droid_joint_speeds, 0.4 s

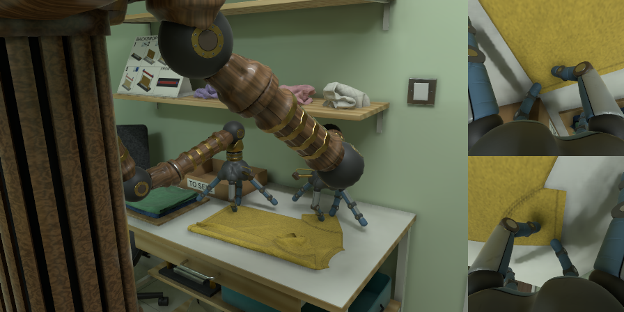R joints 29 48 -69 69 44 -90 43, 771 -178 19, 0 0 -100, 98 -20 0, 37, tips 0 -28 179, 146 0 157, 0 28 179, -144 0 159. L joints -3 20 -9 89 3 -108 37, 668 143 19, 0 0 -100, -91 -42 0, 37, tips 0 28 179, 146 0 157, 0 -28 179, -146 0 158. Torso joints 402. Base. Camera -436 -726 617, 75 59 -28, 61 -79 -4

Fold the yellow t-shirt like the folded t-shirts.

[-0.01, 0.00, 0.00, -0.02, 0.00, 0.01, -0.01, 0.80, 0.000, 0.000, 0.000, 0.000, 0.000, 0.000, 0.000, 0.000, 0.000, 0.000, 0.000, 0.000, 0.00, 0.00, 0.00, -0.02, 0.00, 0.02, 0.00, 0.79, 0.000, 0.004, 0.001, 0.000, 0.000, 0.000, -0.002, -0.004, 0.000, 0.000, 0.000, 0.000, -0.001, 0.000, 0.000, 0.000]
